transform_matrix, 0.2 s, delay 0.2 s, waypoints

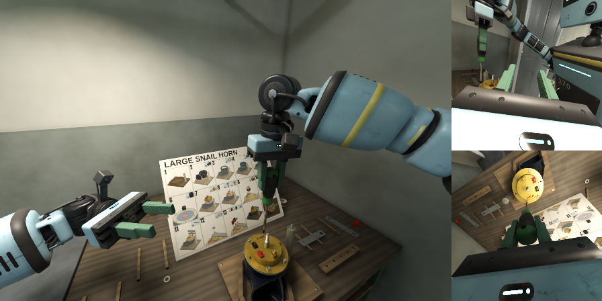R 562 -108 258, 1 1 -100, -22 98 1, 32. L 454 124 248, -30 -93 20, -95 30 0, 46. Base. Camera 218 0 469, 94 0 -34, 0 -100 0
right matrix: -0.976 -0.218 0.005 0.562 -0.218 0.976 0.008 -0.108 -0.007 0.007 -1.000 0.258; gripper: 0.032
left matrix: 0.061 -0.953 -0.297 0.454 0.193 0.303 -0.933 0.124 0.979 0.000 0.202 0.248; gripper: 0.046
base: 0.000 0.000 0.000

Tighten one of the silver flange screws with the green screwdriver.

right matrix: -0.958 0.287 0.001 0.560 0.287 0.958 0.006 -0.108 0.000 0.006 -1.000 0.250; gripper: 0.000
left matrix: 0.055 -0.952 -0.300 0.455 0.193 0.305 -0.933 0.124 0.980 -0.006 0.201 0.248
